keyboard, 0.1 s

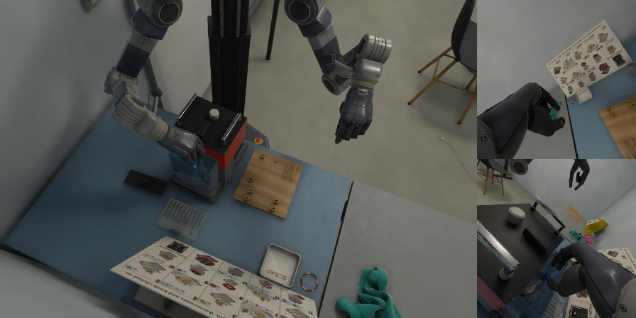R -115 841 476, 13 99 -1, 97 -13 -20, 23, tips 15 28 124, 24 66 126, 6 66 125, -10 40 66, -22 39 60. L 305 723 473, -8 96 -25, 26 26 93, 6, tips 15 -32 124, 16 -62 126, 7 -44 74, -10 -40 66, -21 -39 59. Base. Camera 1068, 3 88 48, 100 -4 0

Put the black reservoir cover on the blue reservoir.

R> a13 r7 j1 z29 thumb 0 -3 0 index 0 3 0 middle 0 4 0 L> x1
